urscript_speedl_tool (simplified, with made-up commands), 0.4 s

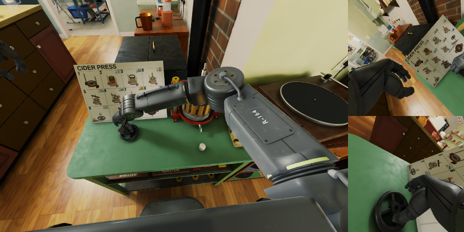R -232 496 325, 0 100 0, -90 0 44, 68, tips 12 -1 104, 18 80 105, 3 80 105, -11 79 102, -23 79 90. L -437 197 309, 0 100 0, -10 0 -99, 20, tips 12 -23 105, 20 -55 106, 5 -56 105, -8 -33 56, -18 -33 50. Base. Head -6 52. Camera 538, 0 78 62, 100 0 0

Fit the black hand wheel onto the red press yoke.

right: speedl(in_tool([0.002, -0.003, 0.035, -0.02, 0.01, -0.02]), a=5)
right: rq_move(42)
right: set_thumb([0.000, 0.000, 0.000])
right: set_index([0.000, 0.000, 0.000])
right: set_middle([0.000, 0.000, 0.000])
right: set_ring([0.000, 0.000, 0.000])
right: set_little([0.000, 0.000, 0.000])
left: speedl(in_tool([0.000, 0.000, 0.000, 0.00, 0.00, 0.00]), a=5)
left: rq_move(191)
left: set_thumb([0.000, 0.000, 0.000])
left: set_index([0.000, 0.000, 0.000])
left: set_middle([0.000, 0.000, 0.000])
left: set_ring([0.000, 0.000, 0.000])
left: set_little([0.000, 0.000, 0.000])
set_base([0.000, 0.000, 0.000])
set_head([0.00, 0.00])
